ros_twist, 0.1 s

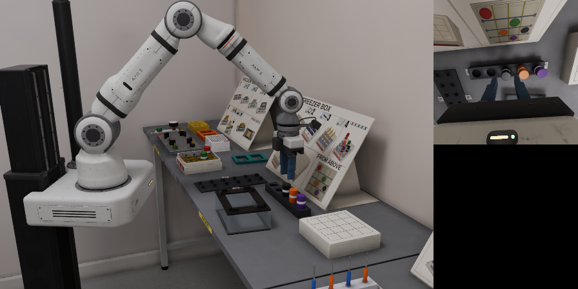R 609 80 948, -1 0 -100, 41 -91 0, 36. Base. Camera 554 -1178 1410, -12 95 -28, 99 12 -3

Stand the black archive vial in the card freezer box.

twist: {linear: {x: -0.005, y: -0.005, z: -0.080}, angular: {x: 0.00, y: 0.00, z: 0.00}}
gripper: {position: 0.036}
cmd_vel: {linear: {x: 0.000, y: 0.000}, angular: {z: 0.00}}
